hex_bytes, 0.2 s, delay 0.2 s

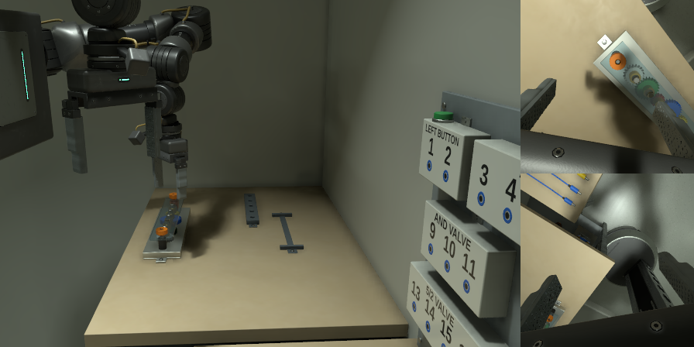R -198 161 671, 0 100 0, -64 0 -77, 110. L -213 342 1109, 0 100 0, -59 0 81, 110. Base. Camera 517, 0 27 96, 100 0 0

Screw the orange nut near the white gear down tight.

done
